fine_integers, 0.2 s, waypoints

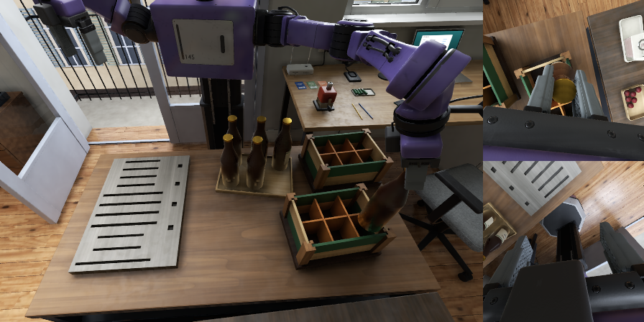R 402 -239 412, 0 0 -100, -34 -94 0, 94. L 642 505 311, 9 37 -92, 96 -27 -1, 28. Base. Camera 948 204 669, -66 -6 -75, -9 100 0
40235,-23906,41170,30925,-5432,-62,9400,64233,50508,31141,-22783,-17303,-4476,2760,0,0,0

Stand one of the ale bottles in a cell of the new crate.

40158,-23967,41180,30931,-5433,-53,9400,64154,50491,29821,-22779,-17299,-4481,1770,-2,0,1
